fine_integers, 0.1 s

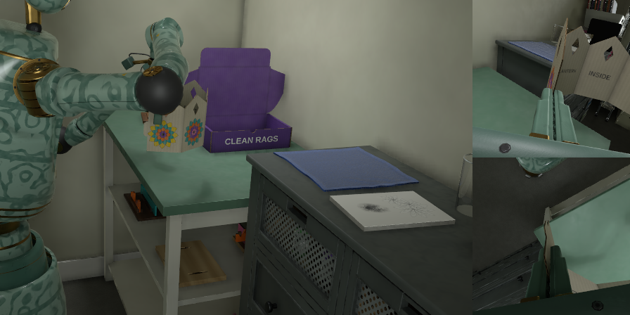R 379 -225 221, -3 6 -100, 33 94 4, 1. L 505 -32 201, 49 -87 -6, -87 -49 0, 0. Base. Camera -98 -1514 615, 46 83 -33, 89 -46 7
37916,-22462,22072,-5226,-30547,-757,121,50518,-3172,20052,16240,-9585,15364,48,0,0,0

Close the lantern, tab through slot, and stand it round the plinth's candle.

38468,-20732,22425,-8533,-29826,-692,0,50891,-3668,20207,16503,-9393,15448,49,-1,2,1
